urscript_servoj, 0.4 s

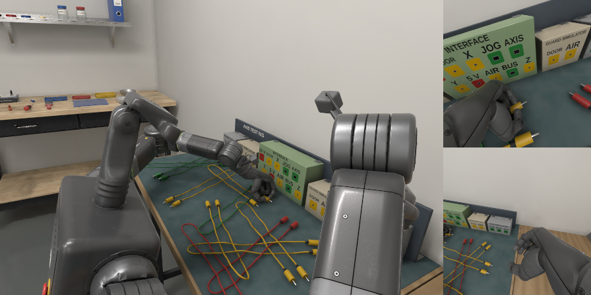R joints 1 108 64 103 -66 84 -125, 437 -314 271, 8 47 -88, 99 -17 0, 25, tips 15 27 124, 21 66 125, 4 67 125, -12 68 122, -28 69 109. L joints 119 48 -99 105 70 -55 79, 613 134 -3, 4 -37 -93, -99 -10 0, 1, tips 18 -35 105, 18 -59 108, 6 -44 68, -10 -40 60, -21 -40 55. Torso joints 119. Base. Camera 57 -568 531, 44 83 -35, 89 -46 2
servoj([0.0184, 1.8793, 1.1090, 1.8047, -1.1530, 1.4713, -2.1889]) # right
rq_move(189) # right
set_thumb([0.015, 0.027, 0.124]) # right
set_index([0.021, 0.066, 0.125]) # right
set_middle([0.004, 0.067, 0.125]) # right
set_ring([-0.012, 0.068, 0.122]) # right
set_little([-0.028, 0.069, 0.109]) # right
servoj([2.0755, 0.8357, -1.7312, 1.8371, 1.2268, -0.9680, 1.3818]) # left
rq_move(252) # left
set_thumb([0.018, -0.035, 0.105]) # left
set_index([0.018, -0.059, 0.108]) # left
set_middle([0.006, -0.044, 0.068]) # left
set_ring([-0.010, -0.040, 0.060]) # left
set_little([-0.021, -0.040, 0.055]) # left
set_torso([0.119])
set_base([0.000, 0.000, 0.0000])

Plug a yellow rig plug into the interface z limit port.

set_thumb([0.015, 0.027, 0.125]) # right
set_index([0.021, 0.067, 0.125]) # right
set_middle([0.004, 0.067, 0.126]) # right
servoj([2.0926, 0.8353, -1.7192, 1.8327, 1.2526, -0.9854, 1.3671]) # left
rq_move(255) # left
set_thumb([0.019, -0.047, 0.099]) # left
set_index([0.021, -0.045, 0.100]) # left
set_middle([0.006, -0.044, 0.064]) # left
set_ring([-0.010, -0.041, 0.058]) # left
set_little([-0.021, -0.040, 0.052]) # left
set_base([0.000, 0.000, -0.0001])
